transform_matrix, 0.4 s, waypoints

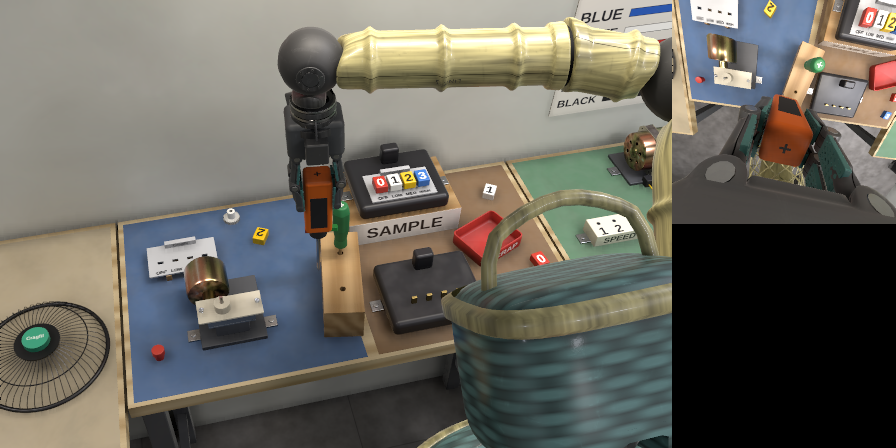R 663 24 1166, -1 -2 -100, -19 -98 3, 42. Camera -137 248 1950, 66 -21 -72, -29 -96 1
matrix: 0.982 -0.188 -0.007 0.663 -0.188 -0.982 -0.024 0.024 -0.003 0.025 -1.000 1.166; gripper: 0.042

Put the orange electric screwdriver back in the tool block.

matrix: 0.889 -0.458 -0.015 0.659 -0.458 -0.889 -0.026 -0.012 -0.001 0.029 -1.000 1.154; gripper: 0.032
